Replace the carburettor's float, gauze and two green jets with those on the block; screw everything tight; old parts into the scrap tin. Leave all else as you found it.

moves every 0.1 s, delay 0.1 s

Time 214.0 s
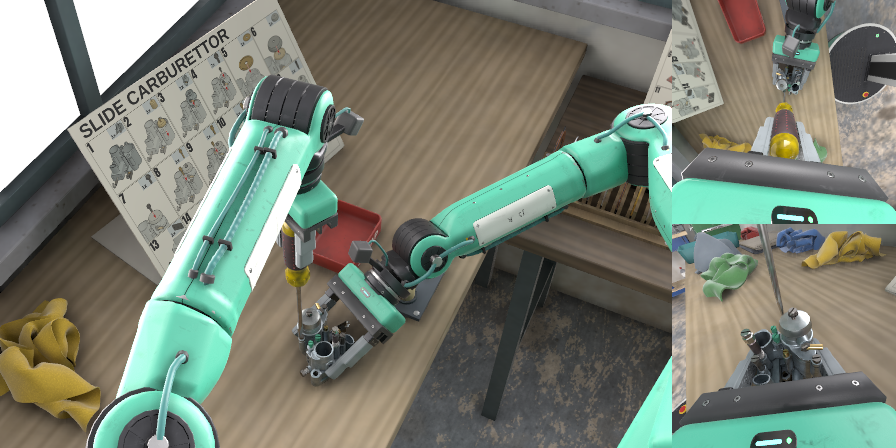C550 R492760409428546448442501582075e617717472 L489700410497600499541500409031e463661322

L500499498500552500500
L500500499500552500500e496511501
L500500499500552500500
L501500499500552500500e497510502
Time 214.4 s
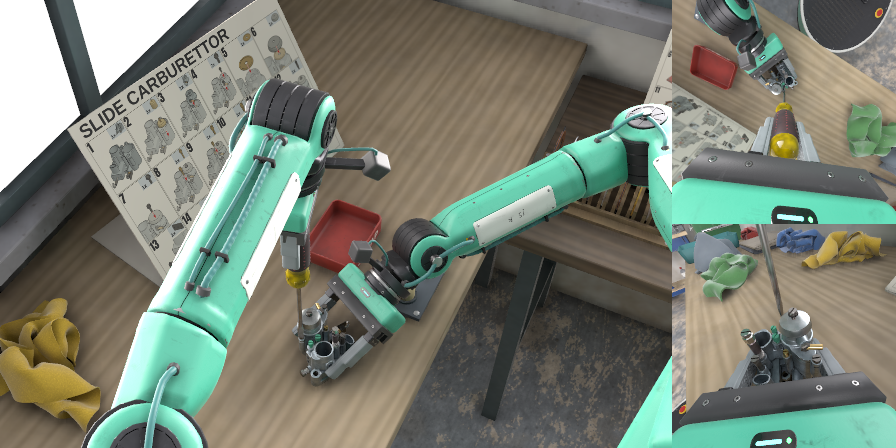C550 R492760409428546448442501582075e617717472 L489701410497600501464500407031e462665323

L501500498501553500500
L501500498501553500500e496511500
L500500498500549500500
L500500499499530500500
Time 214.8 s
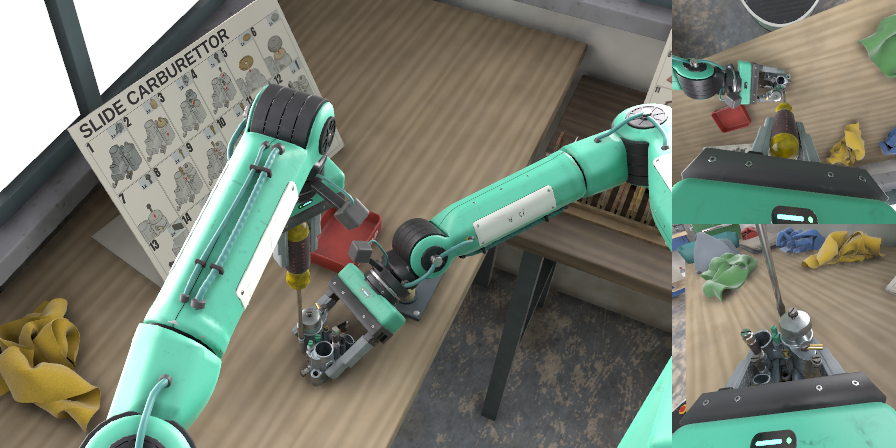C550 R492760409428546448442501582075e617717472 L489701410498600504409500460031e460670322

L500501499500511500500
L502500499
L502500500
L503500501
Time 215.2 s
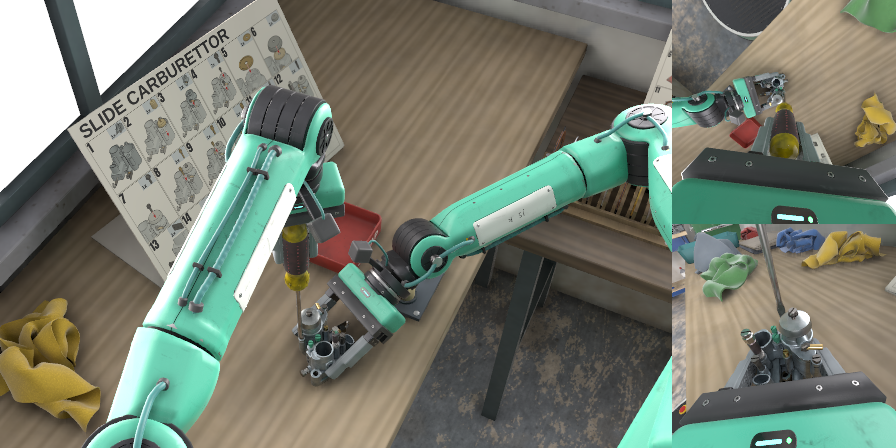C550 R492760409428546448442501582075e617717472 L489702410499600504403499477031e460670323

hold
L501501499
L500500498
L499500497
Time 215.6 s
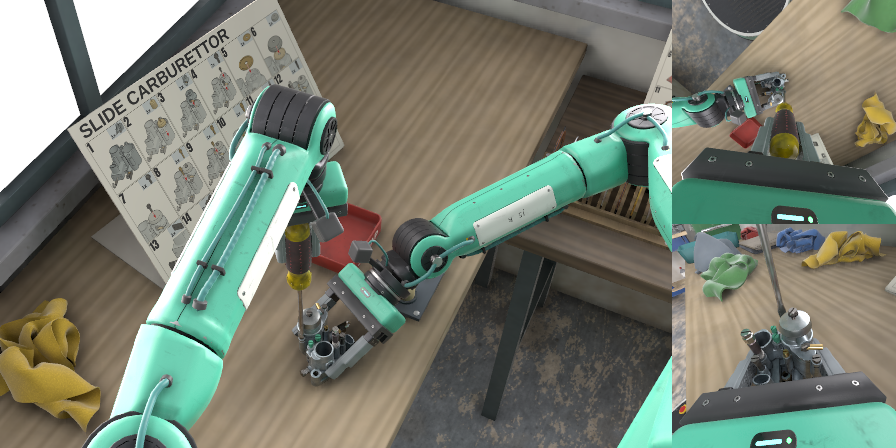C550 R492760409428546448442501582075e617717472 L490702411498600503403499477031e460670323

hold
hold
hold
L500499499500478500500e502495501
